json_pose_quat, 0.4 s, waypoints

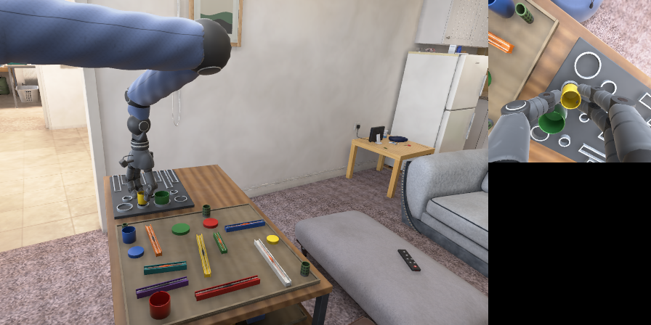R 716 -92 69, -2 0 -100, 11 99 0, 25, tips 0 -25 177, 15 23 178, -15 22 178. Base. Camera -41 -923 616, 82 45 -35, 49 -87 5
{"arm": {"position": [0.716, -0.092, 0.069], "rotation": [0.008, -0.057, -0.998, 0.000], "gripper": 0.025, "thumb": [0.000, -0.025, 0.177], "index": [0.015, 0.023, 0.178], "middle": [-0.015, 0.022, 0.178]}, "base": [0.000, 0.000, 0.000]}

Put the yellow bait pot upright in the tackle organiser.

{"arm": {"position": [0.716, -0.092, 0.056], "gripper": 0.010, "thumb": [0.000, -0.014, 0.173], "index": [0.015, 0.016, 0.176], "middle": [-0.015, 0.013, 0.175]}}
